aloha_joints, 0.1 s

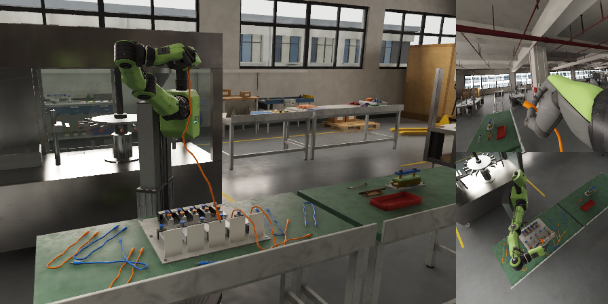R joints 9 112 23 103 153, 309 -590 1611, 42 73 -53, 82 -7 56, 0, tips 20 36 105, 19 56 107, 6 45 63, -10 43 56. Torso joints 859. Base. Camera 734 -1804 1629, -23 94 -24, 97 24 1
[0.163, 1.954, 0.407, 1.790, 2.668, 0.00, 0.020, 0.036, 0.105, 0.019, 0.056, 0.107, 0.006, 0.045, 0.063, -0.010, 0.043, 0.056, 0.859, 0.000, 0.000, 0.000]

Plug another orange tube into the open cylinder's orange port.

[0.166, 1.952, 0.409, 1.789, 2.669, 0.00, 0.022, 0.061, 0.087, 0.025, 0.032, 0.086, 0.006, 0.045, 0.063, -0.010, 0.043, 0.056, 0.859, 0.000, 0.000, 0.000]
